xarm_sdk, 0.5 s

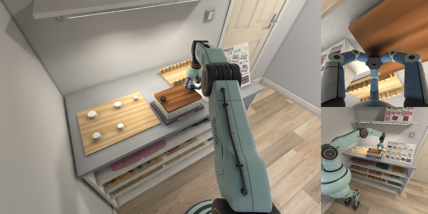R 602 -331 973, 0 0 -100, 83 57 0, 26, tips 0 -22 132, 18 11 132, -17 9 132. Base. Head -27 46. Camera 42 173 1561, 62 -31 -72, -45 -89 0
arm.set_servo_cartesian([602.4, -330.7, 972.7, -179.9, 0.0, 124.4])
arm.set_gripper_position(155)
arm.move_thumb(0.0, -22.2, 131.7)
arm.move_index(18.0, 11.0, 131.8)
arm.move_middle(-17.1, 9.3, 132.3)
base.move(0.0, 0.0, 0.0)
head.move(-26.9, 46.2)

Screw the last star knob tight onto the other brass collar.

arm.set_servo_cartesian([601.5, -329.6, 973.6, -180.2, 0.1, 63.7])
arm.set_gripper_position(65)
arm.move_thumb(0.0, -15.7, 128.1)
arm.move_index(9.6, 6.2, 126.6)
arm.move_middle(-6.7, 3.6, 125.4)
base.move(0.2, -0.1, 0.0)
head.move(-26.9, 46.3)
